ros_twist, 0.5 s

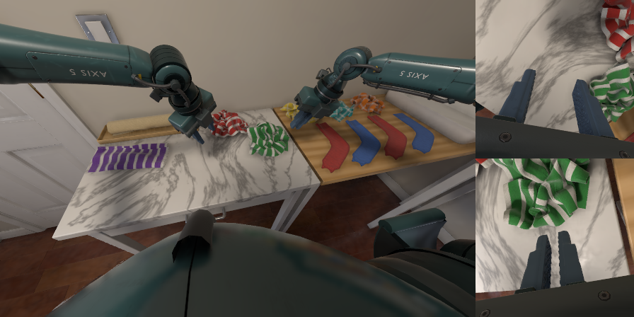R 492 -293 986, 23 27 -94, -7 -95 -29, 10. L 485 5 1003, 29 -17 -94, 63 -70 32, 42. Base. Head -11 49. Camera 106 -15 1308, 65 -13 -75, -20 -98 0

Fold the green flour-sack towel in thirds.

right_twist: {linear: {x: 0.023, y: -0.047, z: -0.068}, angular: {x: 0.16, y: 0.13, z: -0.04}}
right_gripper: {position: 0.007}
left_twist: {linear: {x: 0.026, y: -0.150, z: -0.042}, angular: {x: -0.33, y: 0.19, z: 0.46}}
left_gripper: {position: 0.045}
cmd_vel: {linear: {x: 0.000, y: 0.000}, angular: {z: 0.000}}
head: {pan: 0.00, tilt: 0.00}
